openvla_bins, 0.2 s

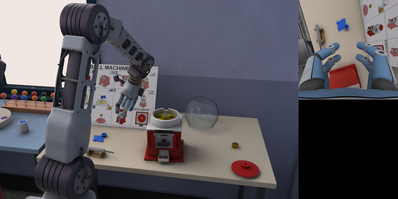R -109 43 1294, -31 78 54, 37 -42 83, 42, tips 18 -29 147, 18 29 147, -18 29 147, -18 -29 147. Base. Camera 728, -1 -91 -41

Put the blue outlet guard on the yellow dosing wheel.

102 141 143 126 89 104 85 128 128 128 128 128 128 128 128 128 128 128 128 128 128 128
